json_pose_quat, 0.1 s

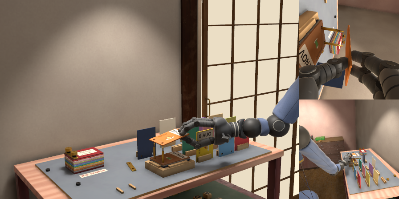R 481 -665 145, 97 22 -6, 3 11 99, 0, tips 0 -11 176, 15 10 178, -15 9 178. Base. Camera 377 673 552, 17 -97 -20, -99 -17 -2
{"arm": {"position": [0.481, -0.665, 0.145], "rotation": [0.454, 0.426, 0.590, 0.515], "gripper": 0.000, "thumb": [0.000, -0.011, 0.176], "index": [0.015, 0.010, 0.178], "middle": [-0.015, 0.009, 0.178]}, "base": [0.000, 0.000, 0.000]}

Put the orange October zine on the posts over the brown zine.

{"arm": {"position": [0.483, -0.666, 0.133], "rotation": [0.448, 0.418, 0.594, 0.522], "thumb": [0.000, 0.010, 0.165], "index": [0.015, -0.007, 0.170], "middle": [-0.015, -0.009, 0.169]}}
